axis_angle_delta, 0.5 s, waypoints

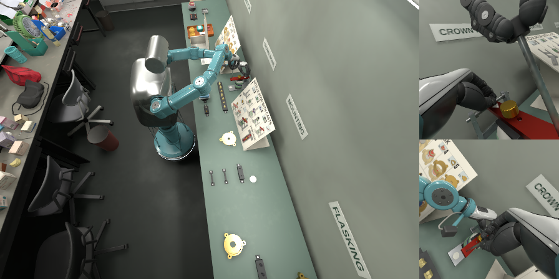R 628 93 227, 1 1 -100, 95 31 1, 5, tips 16 35 124, 24 53 126, 5 57 125. L 746 89 131, 33 -60 -73, -76 29 -58, 0, tips 16 -44 123, 21 -54 126, 5 -52 125. Base. Camera 337 -940 1168, 3 44 -90, 99 -14 -3

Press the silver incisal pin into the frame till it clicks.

right position: 0.1 0.0 -0.8; rotation: -0.10 0.95 -0.29 0.1; gripper: 0.0; thumb: 0.3 1.9 -0.7; index: -0.3 -1.0 -0.4; middle: 0.0 -1.1 -0.6
left position: 0.0 0.0 -0.9; rotation: 0.41 0.90 -0.12 0.9; thumb: 0.0 -0.4 -0.1; index: 0.0 0.4 -0.1; middle: 0.0 0.3 -0.1
base: 0.0 0.0 0.0
